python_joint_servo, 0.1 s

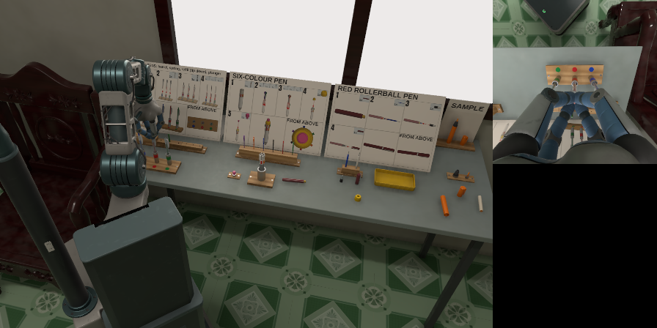R joints 26 3 15 112 0 53 -31, 518 -245 158, 0 0 -100, 100 3 0, 0, tips 0 -9 157, 8 0 157, 0 9 157, -10 0 157. Torso joints 585. Base. Camera -787 61 1181, 64 -36 -68, -49 -87 -1
arm.servo_j([0.451, 0.058, 0.257, 1.952, 0.002, 0.928, -0.544])
arm.gripper.move(0.000)
arm.move_thumb(0.000, -0.009, 0.157)
arm.move_index(0.008, 0.000, 0.157)
arm.move_middle(0.000, 0.009, 0.157)
arm.move_ring(-0.010, 0.000, 0.157)
torso.move(0.585)
base.move(0.000, 0.000, 0.000)

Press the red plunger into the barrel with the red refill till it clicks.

arm.servo_j([0.451, 0.058, 0.260, 1.951, 0.002, 0.926, -0.544])
arm.move_thumb(0.000, -0.008, 0.157)
arm.move_index(0.009, 0.000, 0.157)
arm.move_middle(0.000, 0.010, 0.157)
arm.move_ring(-0.009, 0.000, 0.157)
